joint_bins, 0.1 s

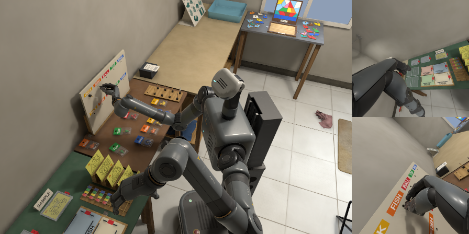R joints 23 14 15 99 116 67 -37, 653 -510 1081, 84 -54 0, -54 -84 0, 6, tips 17 36 124, 25 59 124, 6 59 125, -13 53 121. L joints 56 97 -3 105 98 -103 31, 467 387 1355, 0 0 -100, -100 0 0, 96, tips 17 13 122, 29 -106 123, 6 -107 125, -18 -107 121. Torso joints 653. Base. Camera 414 778 2098, -11 -69 -71, -99 15 1

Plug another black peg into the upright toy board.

131 129 129 124 128 127 129 0 128 128 128 128 128 128 128 128 128 128 128 128 129 128 127 128 128 128 128 255 128 128 128 128 128 128 128 128 128 128 128 128 128 128 128 128
